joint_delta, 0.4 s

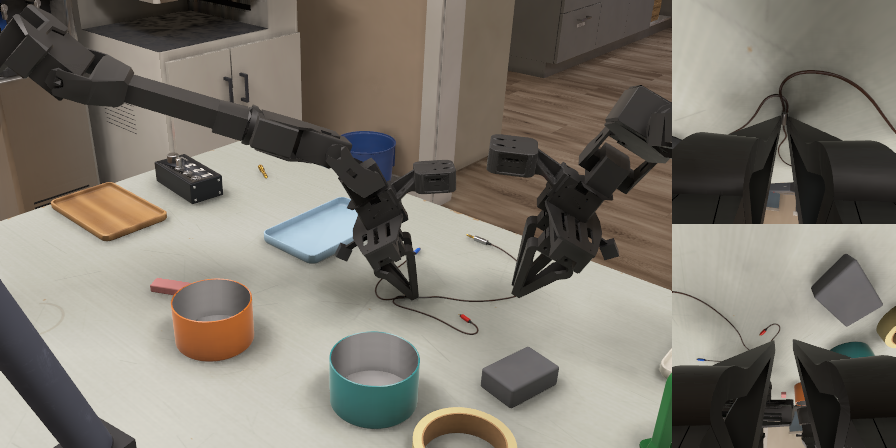R joints 28 27 84 30 68 -96, 439 -162 83, -17 43 -89, -92 -38 -1, 16. L joints 49 45 65 11 42 -12, 457 -23 15, 22 -44 -87, 83 56 -7, 5. Camera -248 -401 512, 73 51 -45, 57 -82 0

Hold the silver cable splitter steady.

R508497520541481481499 L523484525487500531498
